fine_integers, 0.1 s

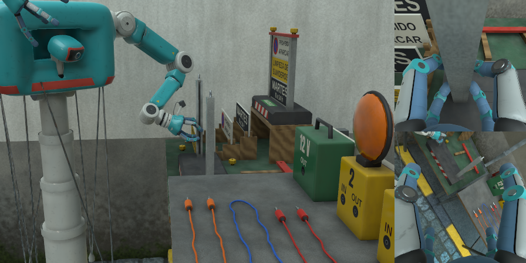R 340 -118 1296, 13 78 -61, 98 -19 -3, 126, tips 0 -73 123, 72 0 123, 0 72 123, -72 0 123. L 239 494 855, 50 77 -39, 75 -16 64, 38, tips 0 25 122, 27 0 122, 0 -27 122, -25 0 122. Base. Camera 1538 -579 1300, -75 61 -25, 64 77 0
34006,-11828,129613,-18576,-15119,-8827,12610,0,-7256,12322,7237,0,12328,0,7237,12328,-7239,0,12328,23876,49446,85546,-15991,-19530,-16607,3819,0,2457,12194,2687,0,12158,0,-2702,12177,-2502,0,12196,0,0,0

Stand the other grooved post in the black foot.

33998,-11844,129617,-18573,-15121,-8834,12610,0,-7253,12323,7235,0,12329,0,7235,12329,-7235,0,12329,23893,49415,84718,-15989,-19537,-16624,2316,50,754,11392,-314,-300,10358,300,298,10377,48,-300,10896,-4,0,0
